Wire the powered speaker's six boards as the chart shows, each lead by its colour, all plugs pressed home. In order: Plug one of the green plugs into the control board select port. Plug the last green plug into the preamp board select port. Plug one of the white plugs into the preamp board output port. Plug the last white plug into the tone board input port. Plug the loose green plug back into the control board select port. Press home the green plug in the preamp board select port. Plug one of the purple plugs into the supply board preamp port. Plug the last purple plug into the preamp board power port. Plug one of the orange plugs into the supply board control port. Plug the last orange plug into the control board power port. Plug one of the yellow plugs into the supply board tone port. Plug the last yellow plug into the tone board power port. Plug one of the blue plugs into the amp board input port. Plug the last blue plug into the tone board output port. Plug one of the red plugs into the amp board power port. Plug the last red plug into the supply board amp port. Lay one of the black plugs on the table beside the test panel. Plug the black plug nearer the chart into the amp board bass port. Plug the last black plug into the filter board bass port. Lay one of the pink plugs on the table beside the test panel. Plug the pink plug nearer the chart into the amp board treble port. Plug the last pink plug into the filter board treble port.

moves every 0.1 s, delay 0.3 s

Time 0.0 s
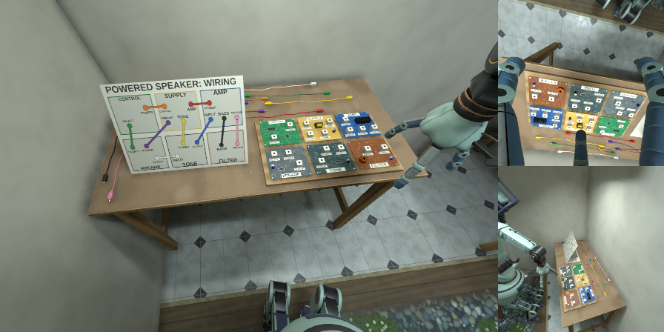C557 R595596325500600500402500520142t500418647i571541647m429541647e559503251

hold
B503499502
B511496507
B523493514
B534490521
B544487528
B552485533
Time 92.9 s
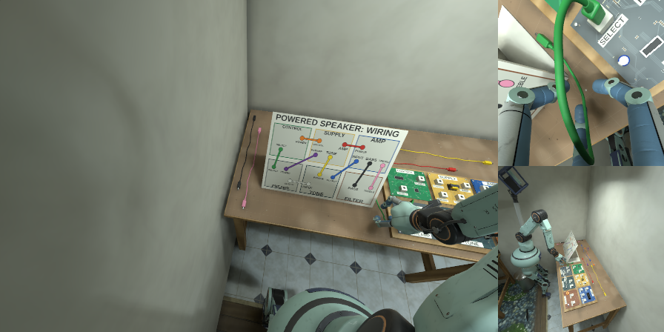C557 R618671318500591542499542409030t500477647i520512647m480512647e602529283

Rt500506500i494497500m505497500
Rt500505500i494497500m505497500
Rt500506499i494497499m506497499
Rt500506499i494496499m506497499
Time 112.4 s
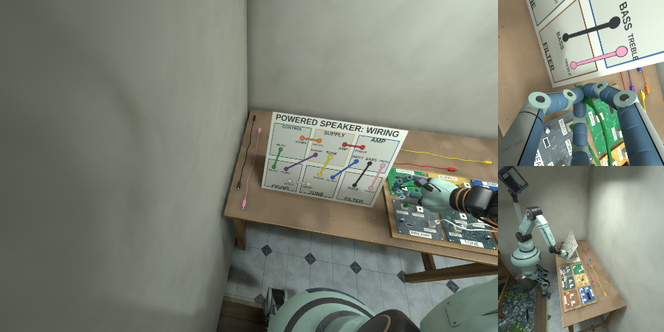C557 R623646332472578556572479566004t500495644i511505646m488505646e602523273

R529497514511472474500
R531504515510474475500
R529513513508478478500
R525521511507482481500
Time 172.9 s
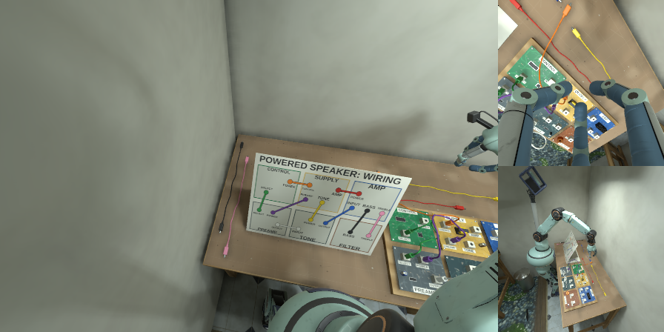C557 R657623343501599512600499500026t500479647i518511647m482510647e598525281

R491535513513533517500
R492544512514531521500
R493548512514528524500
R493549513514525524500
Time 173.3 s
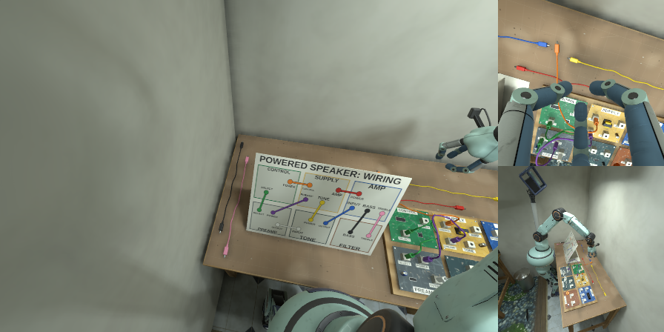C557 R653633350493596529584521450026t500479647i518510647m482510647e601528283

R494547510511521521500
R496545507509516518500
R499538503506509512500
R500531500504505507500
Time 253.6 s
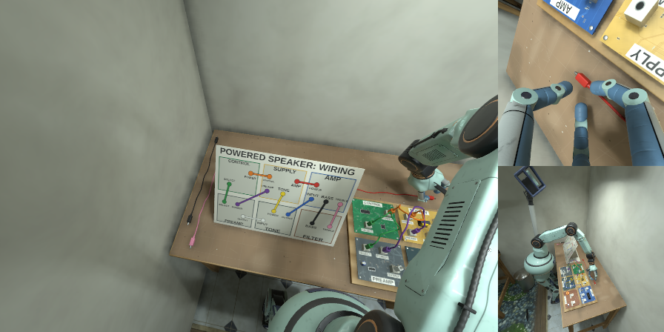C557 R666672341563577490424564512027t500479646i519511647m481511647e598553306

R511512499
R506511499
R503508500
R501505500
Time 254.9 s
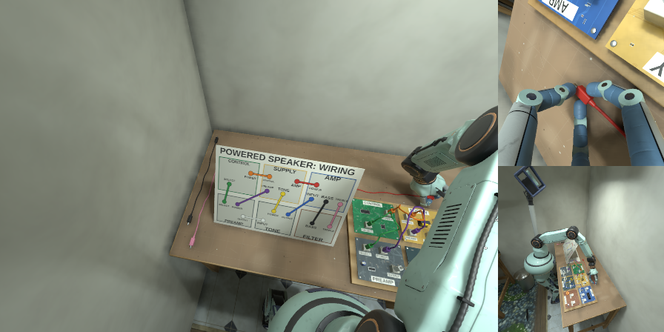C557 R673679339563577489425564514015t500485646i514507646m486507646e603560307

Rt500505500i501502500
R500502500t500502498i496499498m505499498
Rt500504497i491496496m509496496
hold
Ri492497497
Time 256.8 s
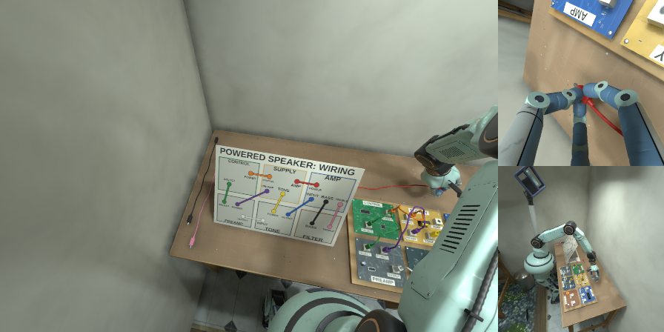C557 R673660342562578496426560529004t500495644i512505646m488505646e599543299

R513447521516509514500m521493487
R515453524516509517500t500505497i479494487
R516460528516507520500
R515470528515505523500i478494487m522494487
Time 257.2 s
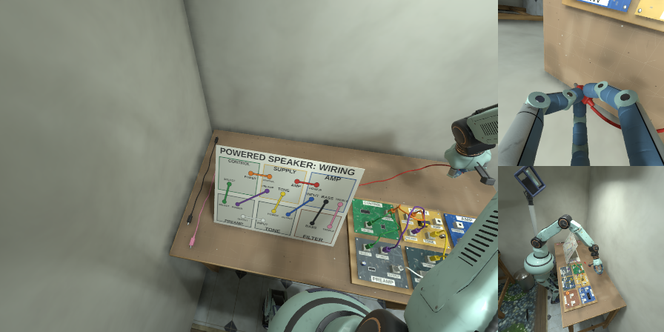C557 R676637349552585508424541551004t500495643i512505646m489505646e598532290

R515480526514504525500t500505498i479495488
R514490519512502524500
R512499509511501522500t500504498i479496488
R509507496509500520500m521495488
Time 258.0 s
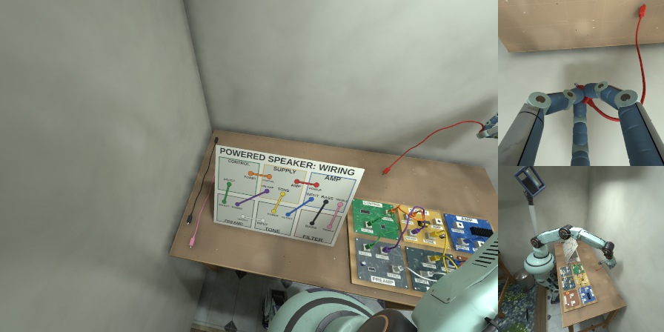C557 R685621364497593537429472564003t500496643i512505646m489505646e620553287

R495522450502498510500
R497521448502497510500t500502499i478496487
R500521448501497510500
R501522451501498510500
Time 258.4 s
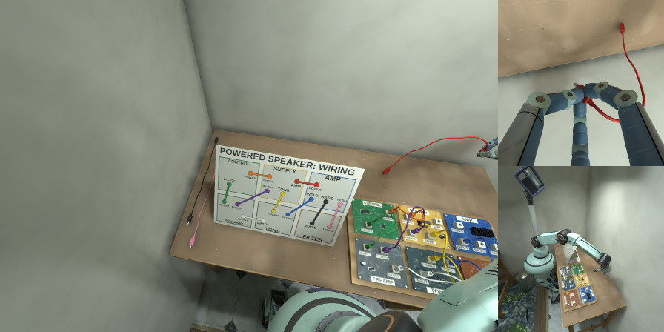C557 R684630347478588543434454560004t500495644i512505646m489505646e625551277

R499522455501498509500m523496487
R498524461501498508500
R498527466500498507500t500501500
R499528473500499505500i477496487
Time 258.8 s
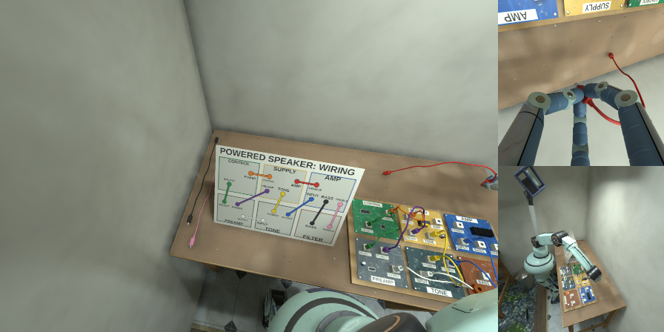C557 R684639325465582545440443556004t500495644i512505646m489505646e632554268

R499527480500499504500
R499526487500499503500
R500524492
R500520497m523496486
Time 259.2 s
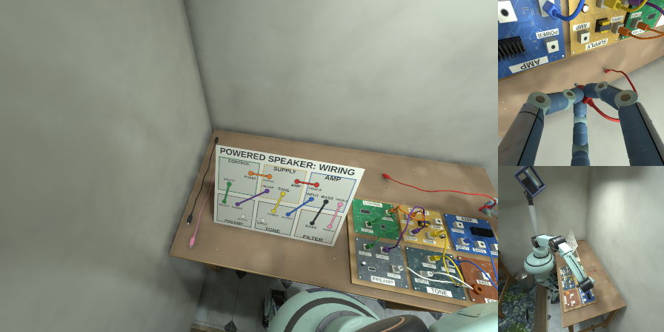C557 R683650311456578545444437554004t500495644i512505646m489505646e637561262

R499517499500500500500t501500500
R499512500
R500508500m524496486
Ri477496486
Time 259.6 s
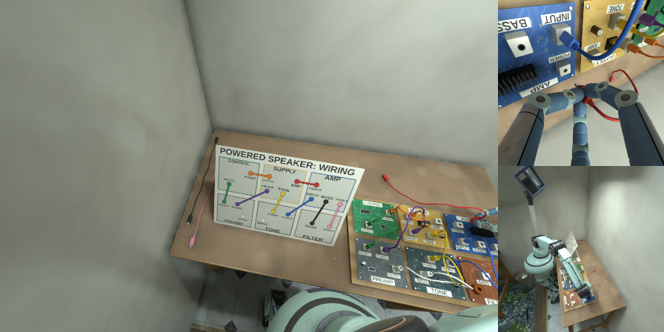C557 R682660308454577545445436554004t500495644i512505646m489505646e639567262

R500501500
hold
hold
R500504500
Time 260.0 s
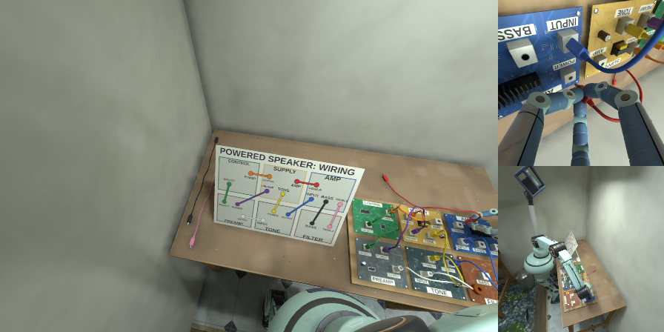C557 R682663308454577545445436554004t500495644i512505645m489505646e640569262

R500507500501500501500
R500507500
R500506500
R500506500
R500506500
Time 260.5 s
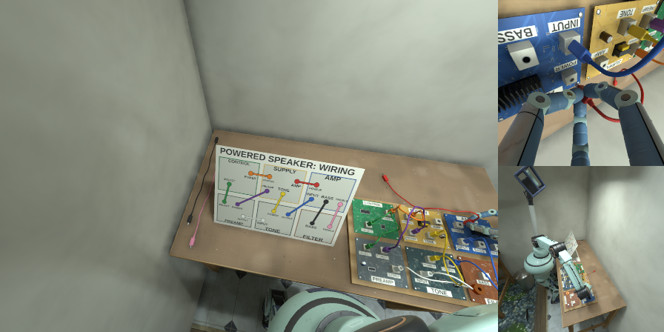C557 R682665308454576545445435553004t500495644i512505645m489505646e640571262

R500504500
R500503500
R500503500
hold
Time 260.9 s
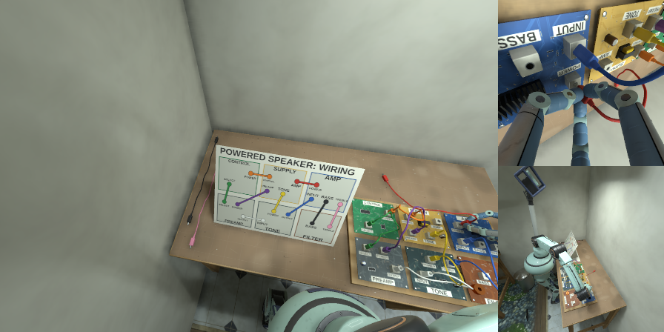C557 R682667308454576545446435553004t500495644i512505645m489505646e641573262

hold
hold
Rt500505498i469491478m531490477
R500502500t500506497i467490476m532489475
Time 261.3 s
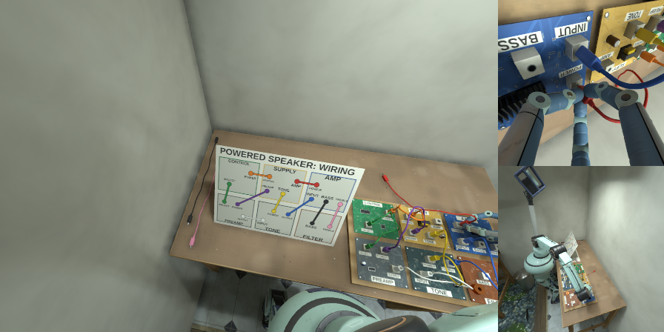C557 R683668308454576546446435553004t500495644i512505645m489505646e641573262

R500504500m532490476
R499506500i469492478m531491478
R499507501t500504498
R499508501
R499508501t500503499m531491478
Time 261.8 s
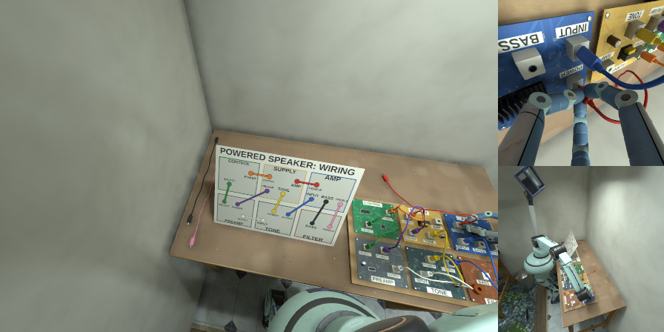C557 R683668308454576546446435553003t500496643i512505645m489505645e641574262

R499507501
Rt500502499
Ri469491478
hold
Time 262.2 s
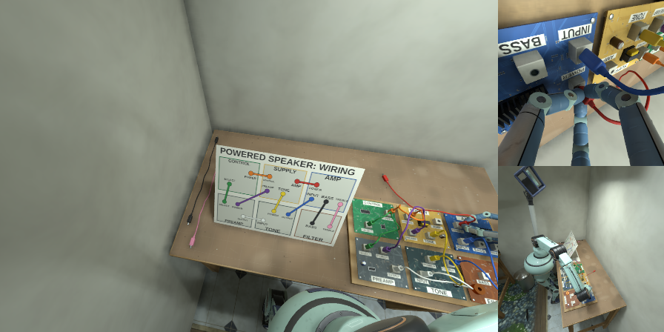C557 R683669308454576546446435553003t500497643i511506645m489506645e641575262

Rm532491477
Rt500501500i477490485m523490485
R499504501i491498496m509498496
R499503501t500499500i501501500m499500500
R499501500t500497500i502502500m498502500
R500499500t500494500i504502500m496502500
R503492496t500485502i508504500m493505500
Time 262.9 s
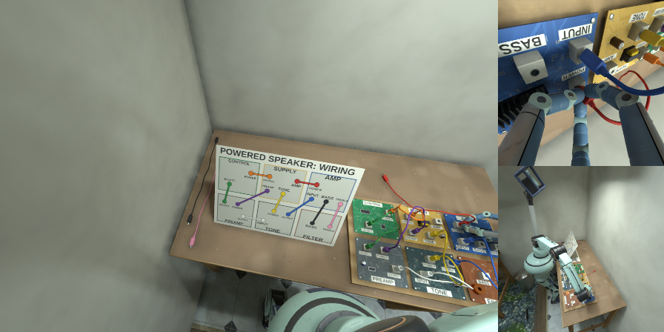C557 R683669308454576546446435553005t500497643i513507646m488507646e641575262

R506485492t500486503i508505501m493505501
R509477490499500499500i503502501m497502501
R512469488498500498500t500496501i499500500
R512460488497500497500i498499500
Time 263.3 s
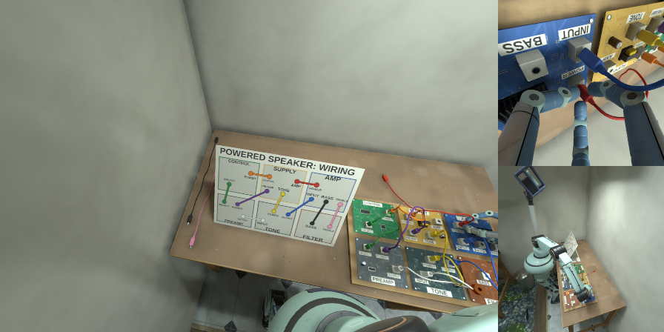C557 R684666307454576546446435553024t500484645i519511646m482510646e641573261

R512452489496500496500t500499500
R508450491494501496500
R504451494493504497500
R499458500492510499500
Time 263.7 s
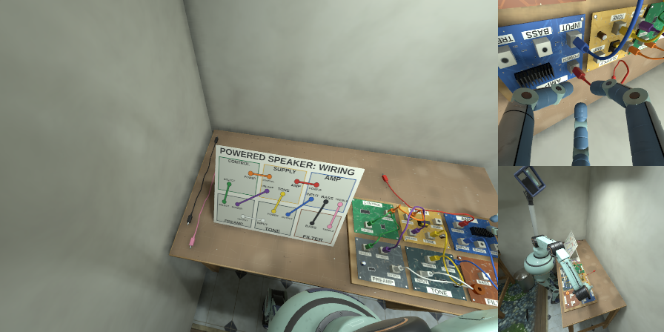C557 R689649301458580542443440556026t500480646i519511646m481511647e639562258

R496468505490516502500
R491481510490523506500
R488491513490529509500
R485497515491533512500
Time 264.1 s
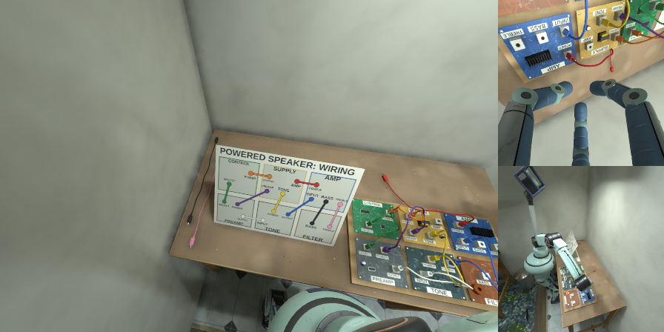C557 R689631301465586538452449571026t500479646i519511646m481511647e632548258

R483500516491534513500
R482501516491534513500
R482500517492534513500
R481499517493535514500
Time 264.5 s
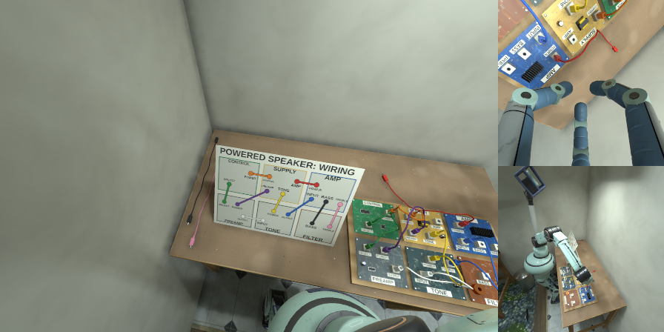C557 R683629307469586541499457590026t500479646i519511646m481511647e626539260

R480499518493535515500
R481499518493534515500
R481500518494533515500
R481500518495534516500
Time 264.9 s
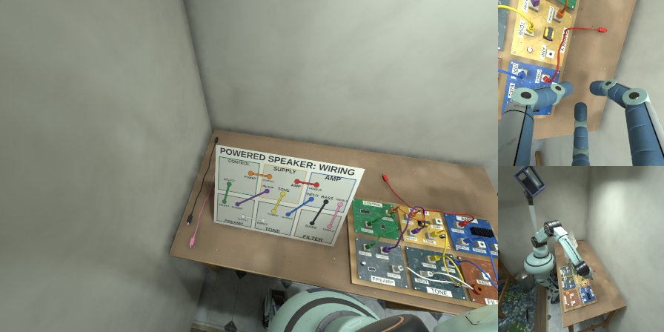C557 R675629315475585546553473580026t500479646i519511646m481511647e619532263

R482500518495534516500
R481501519495534517500
R481500520496533517500
R481500519496533518500
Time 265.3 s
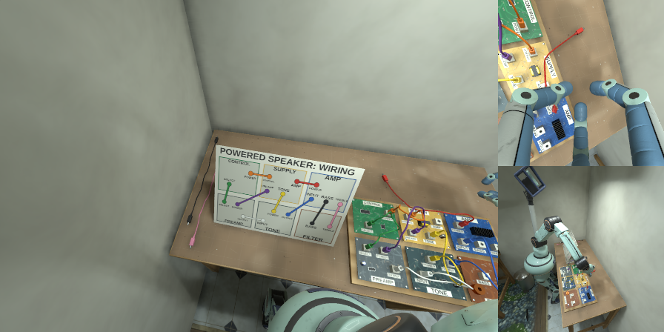C557 R667629323479584550590496544026t500479646i519511646m481511647e613527265

R481500519496533518500
R480501518497533518500
R480501518498533518500
R480508518498532519500
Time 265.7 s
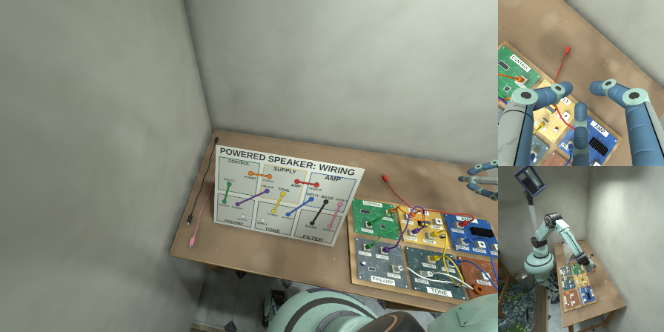C557 R659629332484582554597523494026t500479646i519511646m481511647e607524268

R482517518499531519500
R483528518499531519500
R483537517499530519500
R482545516500529518500
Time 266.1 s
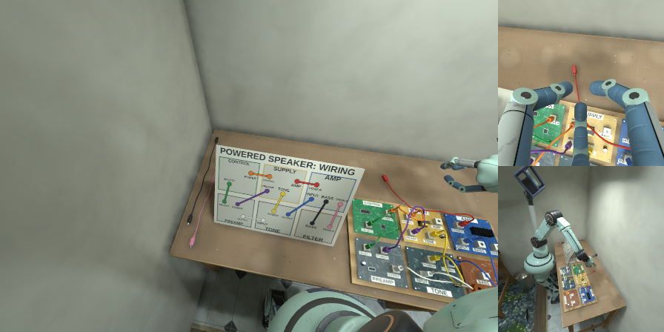C557 R650633340488580559573547450026t500479646i519511646m481511647e603523272

R482550516500527517500
R486550513501522515500
R490546510501517511500
R494540506501512507500
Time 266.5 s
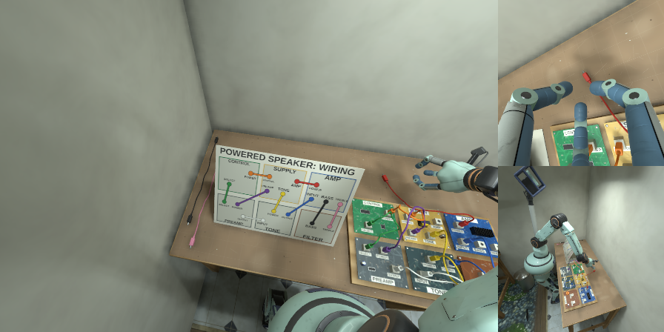C557 R643652348493578562529561426026t500479646i519511646m481511647e606531281

R496532503500506504500
R498521501500502502500
R500512500
hold
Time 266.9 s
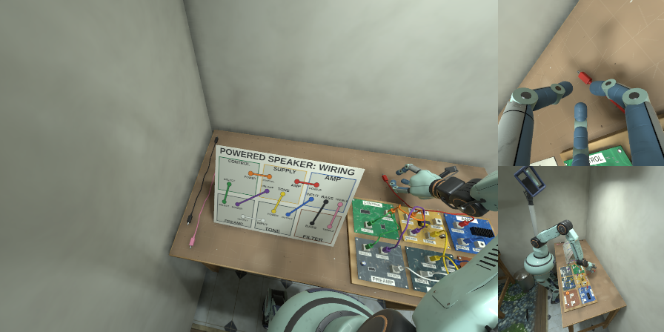C557 R639669351495577564507564423026t500479646i519511646m481511647e611543288

hold
R500500500
hold
R500501502
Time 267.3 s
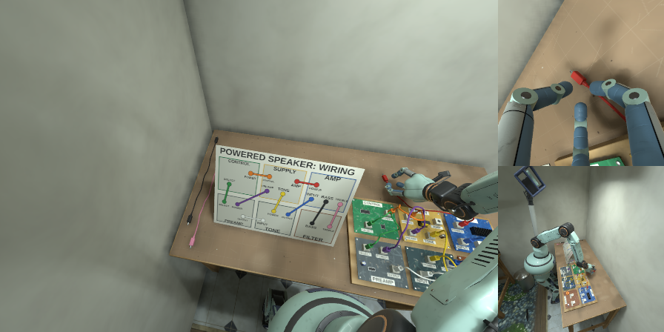C557 R639672351494577564506564424026t500479646i519511646m481511647e613545289

R500504511500498500500
R499509520500495500500
R498512519500496500500
R498512514500497500500
R499510507
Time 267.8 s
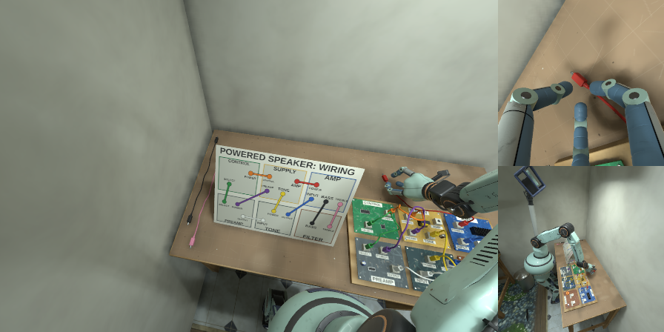C557 R639674354493577564508564424026t500479646i519511646m481511647e613549292

R500507504
R500504502
hold
Rm500501500
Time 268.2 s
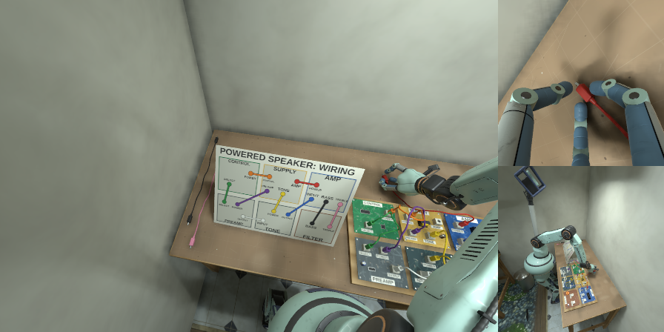C557 R639678359490577563511564424026t500479646i519511646m481511647e613553294

Ri500501501
Rt500504500i497499501m504499500
hold
R500502499t500504500i496498500m504499500
Rt500504500i495498500m504498500
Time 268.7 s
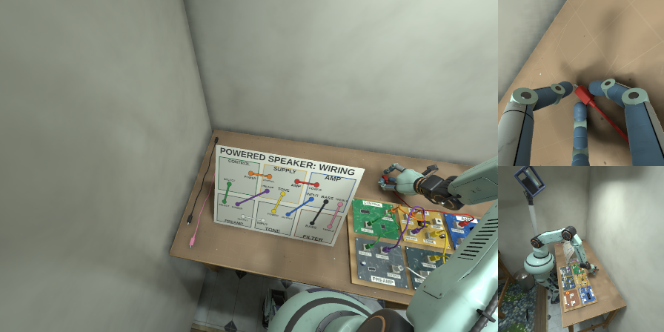C557 R639679360491577563511564424024t500480646i518509646m482509646e613554295

R500502500t500504500i495499500m504498500
Rt500504500i496499500m504499500
R500501500t500504500i500501500m500502500
Rt500504500
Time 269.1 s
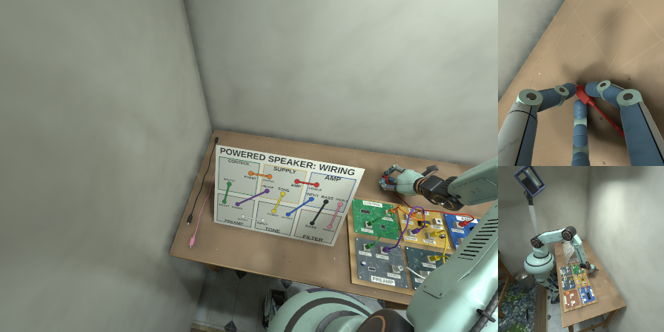C557 R639679359491577563511564424013t500486646i513506647m486506646e614554295

Rt500504500i500502500
R500501500t500500499i498501500m502501500
Rt500502498i493498497m506498497
Rt500505497i490496495m510496496
Rm509496496
Ri492497496
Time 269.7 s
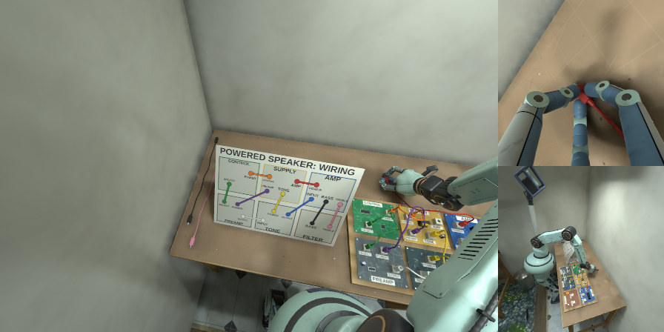C557 R639680359491577563511564424009t500490645i512506646m487506646e614554295

hold
Ri491497496m509497496
R500498500t500508496i485494492m514494492
R500494499t500512494i481491489m518492489
R502484497496500501500m519492489
